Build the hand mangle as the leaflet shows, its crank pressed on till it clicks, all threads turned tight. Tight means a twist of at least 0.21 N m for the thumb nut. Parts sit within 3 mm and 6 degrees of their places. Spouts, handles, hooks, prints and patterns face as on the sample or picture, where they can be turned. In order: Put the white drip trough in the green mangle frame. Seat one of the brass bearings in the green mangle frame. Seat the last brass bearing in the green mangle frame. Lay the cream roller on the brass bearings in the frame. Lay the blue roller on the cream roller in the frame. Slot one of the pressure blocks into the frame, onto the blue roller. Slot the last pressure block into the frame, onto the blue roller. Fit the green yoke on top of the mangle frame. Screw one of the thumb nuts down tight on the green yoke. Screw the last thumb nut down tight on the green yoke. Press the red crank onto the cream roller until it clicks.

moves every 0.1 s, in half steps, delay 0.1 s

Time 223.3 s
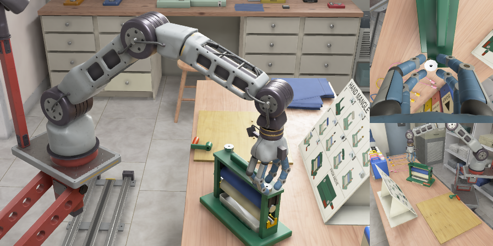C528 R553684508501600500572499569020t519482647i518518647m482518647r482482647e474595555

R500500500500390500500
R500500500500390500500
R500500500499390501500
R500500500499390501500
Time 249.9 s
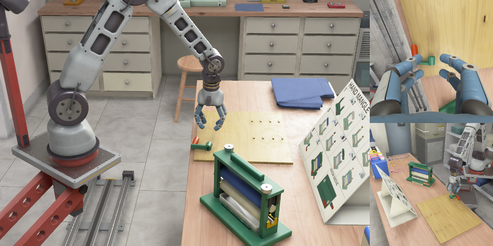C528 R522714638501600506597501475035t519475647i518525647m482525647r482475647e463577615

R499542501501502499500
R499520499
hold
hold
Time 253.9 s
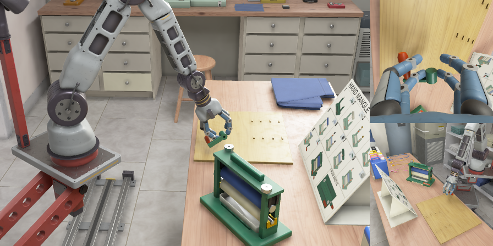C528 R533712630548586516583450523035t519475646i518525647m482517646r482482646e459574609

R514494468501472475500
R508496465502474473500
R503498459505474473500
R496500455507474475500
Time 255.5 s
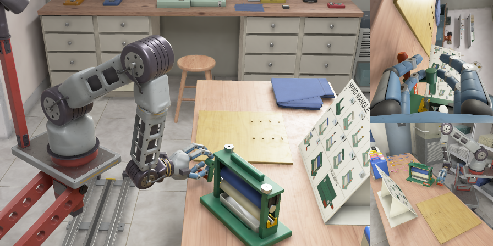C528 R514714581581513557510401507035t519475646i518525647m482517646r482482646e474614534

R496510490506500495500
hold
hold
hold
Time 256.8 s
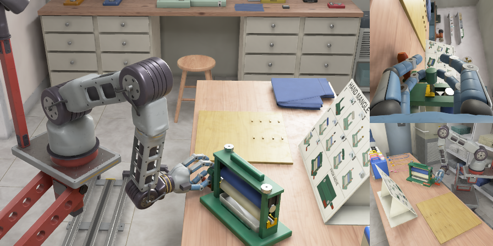C528 R517715574582505557505400502035t519475646i518525647m482517646r482482646e474618530

hold
hold
R501498499
R503500494
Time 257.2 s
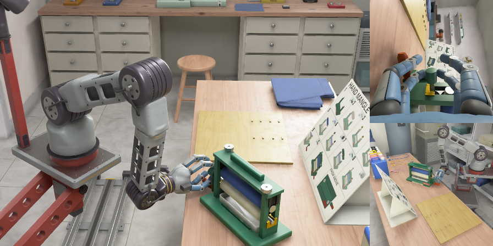C528 R517715574582505557505400502035t519475646i518525647m482517646r482482646e474618530

R505500490
R506500489
R507500490
R506500492
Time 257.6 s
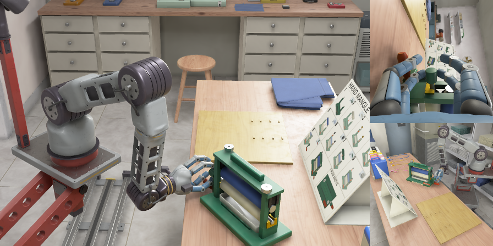C528 R518715572582505557505400502035t519475646i518525647m482517646r482482646e473618530

hold
hold
R500500500
R497500506
R494500508
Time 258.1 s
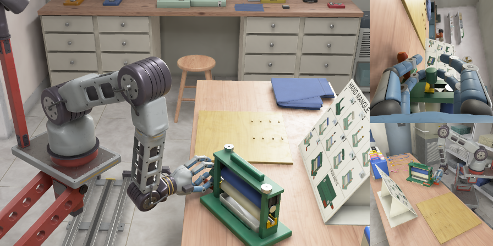C528 R518715572582505557505400502035t519475646i518525647m482517646r482482646e473618530

R493500510
R496500507
hold
hold
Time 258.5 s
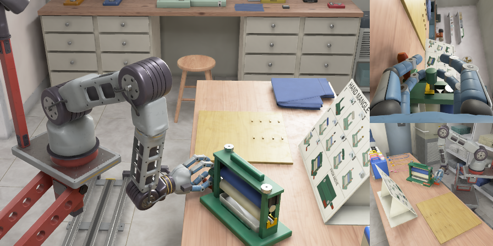C528 R517715573582505557505400502035t519475646i518525647m482517646r482482646e473618530

R501500499
R503500494
hold
hold
R501500499
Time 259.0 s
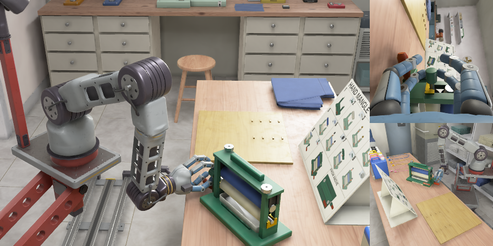C528 R517715572582505557505400502035t519475646i518525647m482517646r482482646e473618530

hold
hold
Rm500512500r500489500
Rm500510499
Rm500510499r500489499
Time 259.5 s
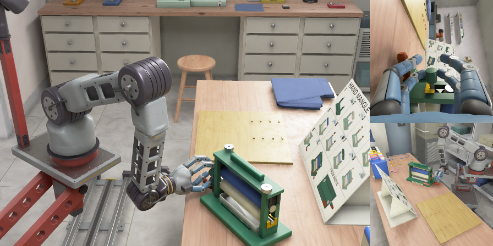C528 R518715572582505557505400502035t519475646i518525647m482523645r482476646e473618530

Rm500507500r500494500
Rm500502501r500500501
Rm500499501r500502501
Rr500503501
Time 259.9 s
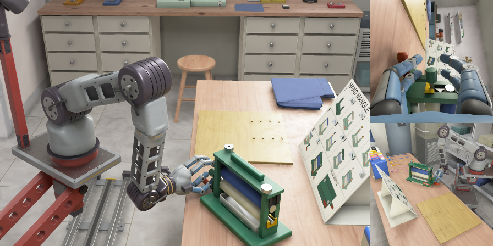C528 R518715572582505557505400502035t519475646i518525647m482528646r482472647e473618530

Rm500498501r500502500
hold
hold
R490496493
R477488484
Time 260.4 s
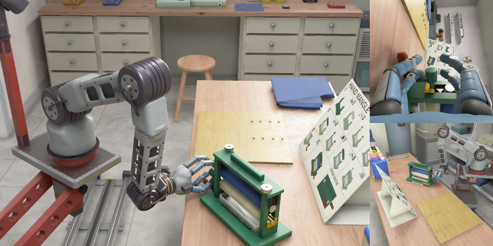C528 R517715572582505557505400502035t519475646i518525647m482527647r482473647e472617529

R461470473
R452452466
R454436466
R463430472
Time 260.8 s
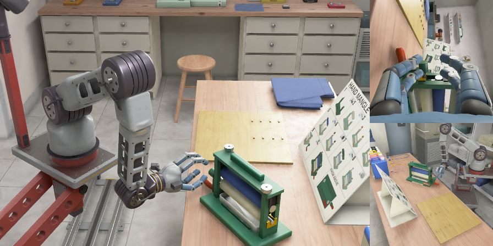C528 R508705565582505557505400502035t519475646i518525647m482526647r482473647e460607525

R474444481
R482466487
R492486494
hold
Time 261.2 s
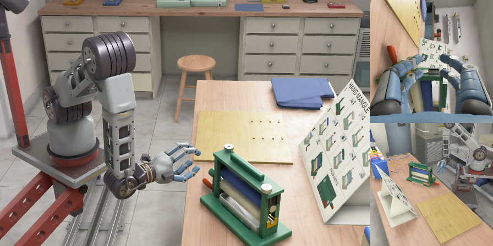C528 R503697562582505557505400502035t519475646i518525647m482526647r482473647e452599527

hold
R500500500
hold
hold
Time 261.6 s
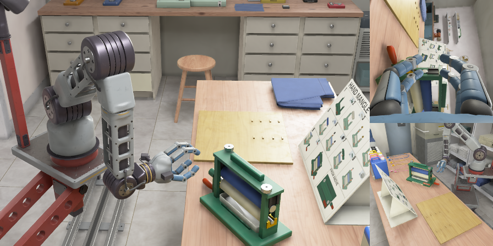C528 R503697562582505557505400502035t519475646i518525647m482526647r482473647e452599527

hold
hold
hold
hold
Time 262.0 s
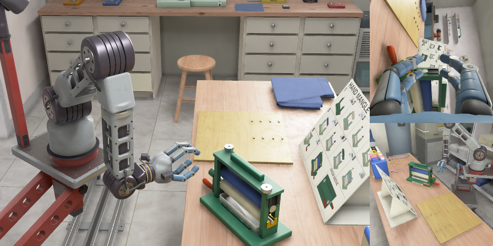C528 R503697562582505557505400502035t519475646i518525647m482526647r482473647e452599527

done
